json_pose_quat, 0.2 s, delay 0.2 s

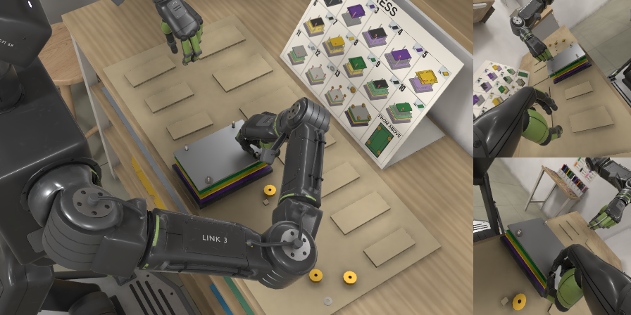R 451 -44 75, 0 0 -100, -35 94 0, 5, tips 18 32 107, 18 59 108, 7 45 65, -10 42 58, -22 42 52. L 438 267 129, 0 0 -100, -25 97 -1, 30, tips 15 -25 125, 24 -69 126, 6 -70 126, -10 -40 66, -21 -39 60. Base. Camera 3 -709 1191, 30 50 -81, 86 -52 0
{"right": {"position": [0.451, -0.044, 0.075], "rotation": [0.000, -0.178, 0.984, 0.001], "gripper": 0.005, "thumb": [0.018, 0.032, 0.107], "index": [0.018, 0.059, 0.108], "middle": [0.007, 0.045, 0.065], "ring": [-0.010, 0.042, 0.058], "little": [-0.022, 0.042, 0.052]}, "left": {"position": [0.438, 0.267, 0.129], "rotation": [0.001, -0.128, 0.992, -0.003], "gripper": 0.030, "thumb": [0.015, -0.025, 0.125], "index": [0.024, -0.069, 0.126], "middle": [0.006, -0.070, 0.126], "ring": [-0.010, -0.040, 0.066], "little": [-0.021, -0.039, 0.060]}, "base": [0.000, 0.000, 0.000]}

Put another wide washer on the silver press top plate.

{"right": {"position": [0.452, -0.044, 0.072], "gripper": 0.000, "thumb": [0.018, 0.036, 0.105], "index": [0.019, 0.055, 0.106], "ring": [-0.011, 0.042, 0.058], "little": [-0.021, 0.042, 0.052]}, "left": {"position": [0.438, 0.267, 0.128], "gripper": 0.029, "thumb": [0.015, -0.025, 0.124]}}
